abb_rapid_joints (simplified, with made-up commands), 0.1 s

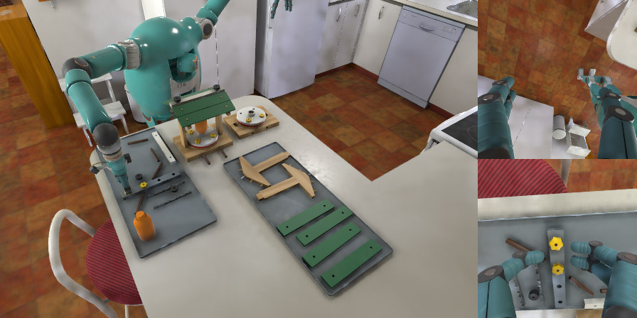R joints 108 89 -122 64 -59 72 6, 456 -606 56, 0 0 -100, -94 33 0, 36, tips 0 -27 129, 12 26 131, -12 26 130. L joints 16 128 8 78 -55 108 -90, 337 518 340, 0 0 -100, 0 -100 0, 126, tips 0 75 145, 12 -74 147, -12 -74 147. Torso joints 471. Base. Camera 1228 -903 874, -46 56 -69, 77 64 0
T_ROB_R: MoveAbsJ [107.6,88.9,-121.9,64.0,-58.8,71.6,5.7], v10, fine, tool0;
T_ROB_R: g_MoveTo 36.0;
T_ROB_R: Set_thumb [0.0,-27.1,129.3];
T_ROB_R: Set_index [11.5,26.1,130.7];
T_ROB_R: Set_middle [-11.5,25.9,130.4];
T_ROB_L: MoveAbsJ [16.4,127.5,8.3,78.1,-54.5,107.8,-90.1], v10, fine, tool0;
T_ROB_L: g_MoveTo 126.1;
T_ROB_L: Set_thumb [0.0,75.1,145.4];
T_ROB_L: Set_index [11.5,-74.0,146.6];
T_ROB_L: Set_middle [-11.5,-74.0,146.6];
Set_torso [470.6];
Set_base [0.0,0.0,0.0];

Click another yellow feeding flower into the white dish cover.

T_ROB_R: MoveAbsJ [107.2,88.7,-121.8,63.9,-58.7,71.2,5.6], v30, fine, tool0;
T_ROB_R: g_MoveTo 36.3;
T_ROB_R: Set_thumb [0.0,-27.8,129.1];
T_ROB_R: Set_index [11.5,25.8,130.8];
T_ROB_R: Set_middle [-11.5,26.1,130.5];
Set_base [0.1,0.0,0.0];
